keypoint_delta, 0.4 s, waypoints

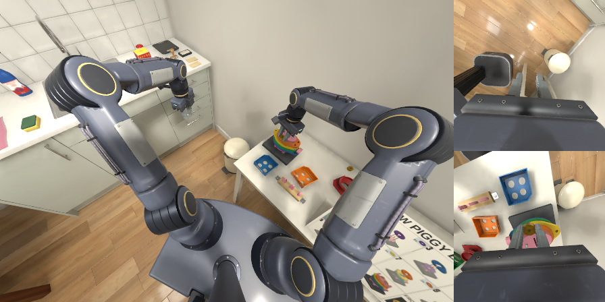R 265 572 439, 0 100 0, -47 0 88, 24. L -189 530 538, 0 100 0, 37 0 93, 29. Base. Camera 749, 0 85 53, 100 0 0

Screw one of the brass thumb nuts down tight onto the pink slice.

R552498508495500525509500478 L501500500497500499498499499 B500500500
